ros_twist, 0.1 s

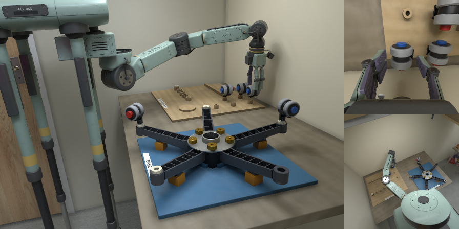R 839 -37 117, 2 10 -99, 2 99 10, 63. Base. Camera 181 -1066 419, 23 91 -35, 96 -26 -6

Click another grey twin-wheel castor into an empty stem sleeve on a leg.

twist: {linear: {x: 0.004, y: 0.004, z: -0.058}, angular: {x: 0.00, y: 0.00, z: 0.00}}
gripper: {position: 0.063}
cmd_vel: {linear: {x: 0.000, y: 0.000}, angular: {z: 0.00}}
